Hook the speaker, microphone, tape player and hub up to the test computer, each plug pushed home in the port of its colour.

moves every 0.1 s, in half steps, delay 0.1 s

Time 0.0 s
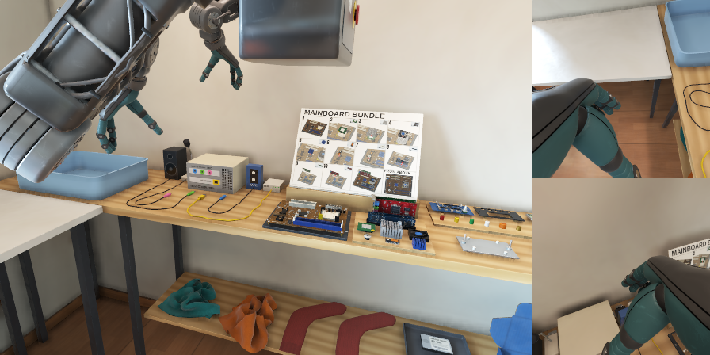C516 R456499538464586535583512554096t515488623i521606624m504606625r487607622e520417547 L417532446525591533595471507096t515512623i521394624m504394625r487393622e429510345

hold
Lm500502500
Li498500500m500519499r500511501
Li496500500m500544485r500542494
Li495500500m502554462r502563467
Lm502539457r503549448
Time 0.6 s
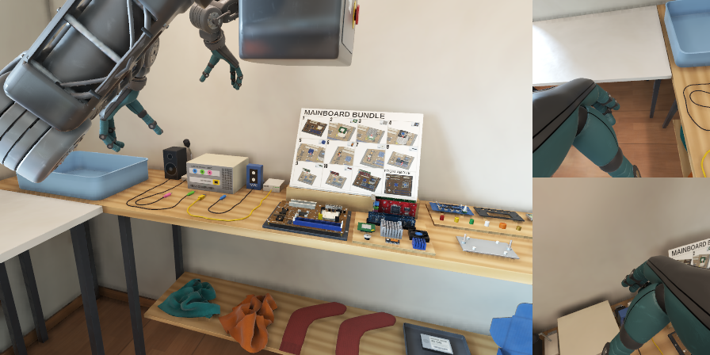C516 R456499538464586535583512554096t515488623i521606624m504606625r487607622e520417547 L417532446525591533595471507080t515512623i517394624m504441607r488440612e429510345

Li498500500m502516471r502521458
Lr501502478
Lm500501494
Lt500499500i500501500m500500495r500499496
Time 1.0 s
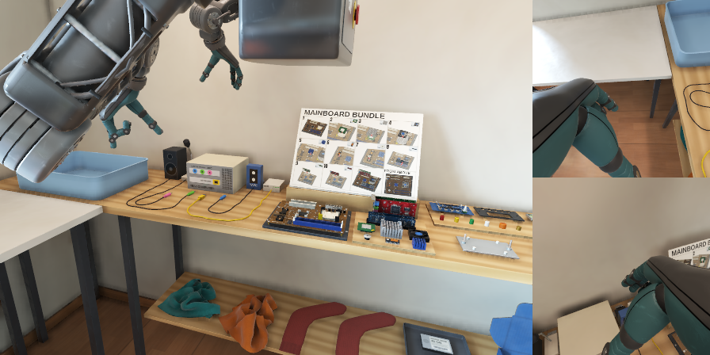C516 R456499538464586535583512554096t515488623i521606624m504606625r487607622e520417547 L417532446525591533595471507072t515512623i515395624m506457579r490460568e429510345

R501500496 L497506490502496501500t500488501i500511501
R501500491503502500500 L493518472502490504500t500485501i500513501
R502502484504502498500 L488532452502484507500t500487498i500515494
R501502478505504496500 L486542438505480511500t500489492i500514486
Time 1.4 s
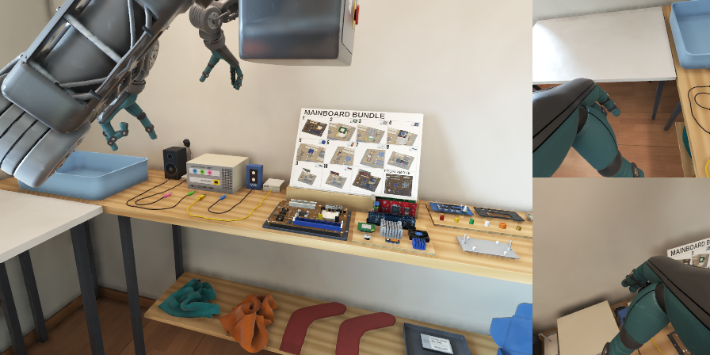C516 R457499537465586537584511553096t515488623i521606624m504606625r487607622e518416547 L416535441521591536595473513049t515497624i515410624m506457574r490460566e431511340

R502502474507504498500 L482550427505476514500t501488484i501512484
R501502471507504498500 L480556419507472515500t500490486i501510490e537496413
R501504471507504498500 L480558416507470515500t500489490i501510496e538490414
R500502470507504498500 L478558415507470515500t501489496i501510499
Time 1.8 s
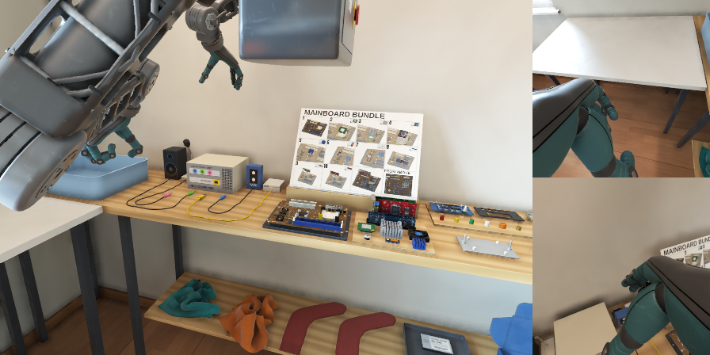C516 R457499531468585542585507552096t515488623i521606624m504606625r487607622e509413544 L412545426505591542594481529026t516483608i516426608m506457574r490460566e439511323

R500502470507504498500 L478558415507472515500t501494499i501505500
R500502470507504498500 L478560415505470514500i500504500
R501504471505504496500 L478560415505470514500i500502500
R501502471505504496500 L479558417505470516500e534482450
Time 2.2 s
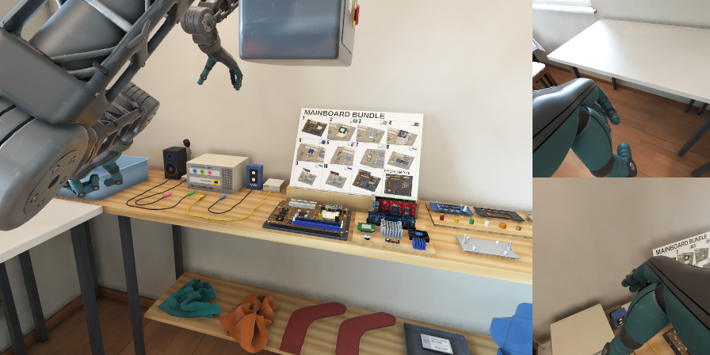C516 R457500526470583546587504550096t515488623i521606624m504606625r487607622e502410541 L407556411490589544589488545017t517477607i517433608m506457574r490460566e446509312

R502502470507504498500 L480558416505470516500t500496500e530480455
R504502471507504498500 L480560416507470515500t500498499i500502499
R506502472507504498500 L479560417507470515500t500494498i501507497m500500498r500500498
R506500472505504496500 L479560417505470514500t500498499i500503499m500499500r500501500
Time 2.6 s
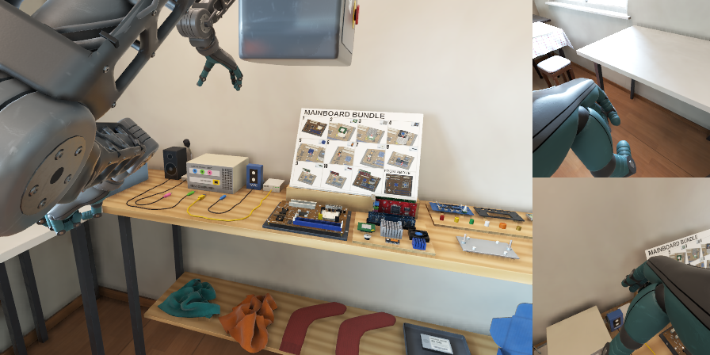C516 R458500520473582550588500547096t515488623i521606624m504606625r487607622e493409537 L402567394471585544579495561014t517474606i517434607m506457574r490460566e453505303

R506500475505502496500 L479554423505474514500t501494499i501504499m500500498r500500498
R504500478504502498500 L483546435503478512500t500501501i499496502m500500502r500500501e515496489
R505500484503502500500 L487536451503482510500e509498494
R504500488503502500500 L490524466502486507500e504500498
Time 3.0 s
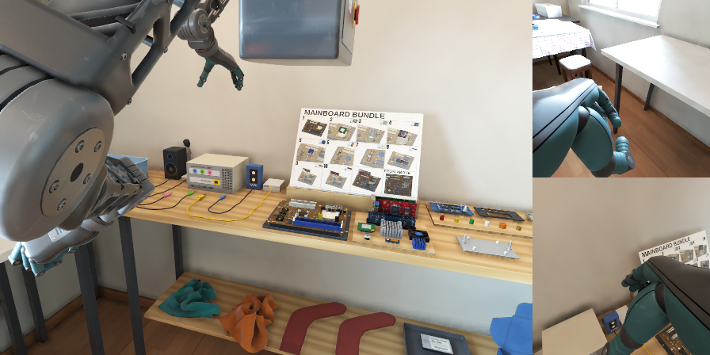C516 R460500515475581554589497546096t515488623i521606624m504606625r487607622e485408533 L398578378455580540566499575011t517471606i517435608m506457574r490460565e458504299

R502500494 L494514478i500499500e504502498
Le503502500
L498502499500498500500
R500500500
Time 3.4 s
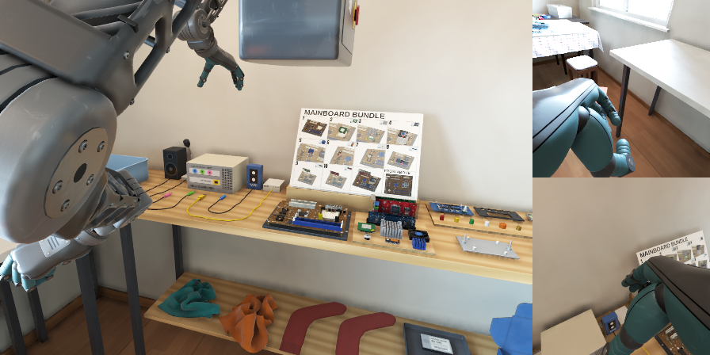C516 R460500514476580555589496545096t515488623i521606624m504606625r487607622e484408532 L397580375453579539564500577012t517472606i517434608m506457575r490460566e459504299

hold
hold
B500500495
B500500487
B500500478
